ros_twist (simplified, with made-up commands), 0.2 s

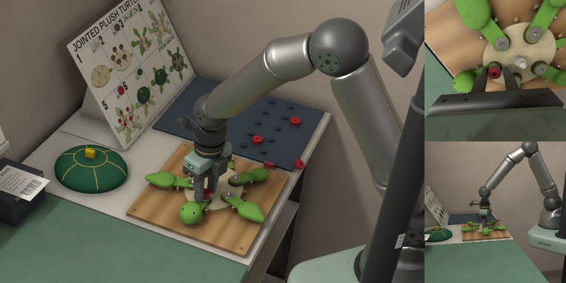R 391 278 35, 1 0 -100, 43 -90 0, 33. Base. Camera -707 787 1104, 72 -34 -61, -38 -92 6

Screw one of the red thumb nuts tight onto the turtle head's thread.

twist: {linear: {x: 0.002, y: 0.000, z: 0.000}, angular: {x: -0.03, y: 0.03, z: 2.09}}
gripper: {position: 0.033}
cmd_vel: {linear: {x: 0.000, y: 0.000}, angular: {z: 0.00}}
